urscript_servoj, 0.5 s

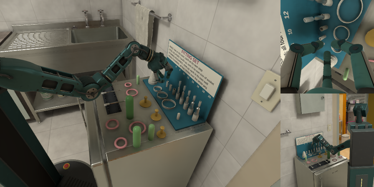R joints -51 48 78 -30 -65 -141, 552 475 144, 38 30 -88, -88 -17 -44, 21, tips 0 -19 152, 16 9 153, -16 9 153. Torso joints 613. Base. Camera 600 -256 588, -19 77 -61, 97 25 2
servoj([-0.8866, 0.8298, 1.3584, -0.5246, -1.1275, -2.4675])
rq_move(219)
set_thumb([0.000, -0.019, 0.152])
set_index([0.016, 0.009, 0.153])
set_middle([-0.016, 0.009, 0.153])
set_torso([0.613])
set_base([0.000, 0.000, 0.0000])

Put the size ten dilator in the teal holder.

servoj([-1.1272, 0.5534, 1.7862, -0.7038, -1.2484, -2.4750])
set_thumb([0.000, -0.018, 0.152])
set_base([0.000, 0.000, -0.0005])
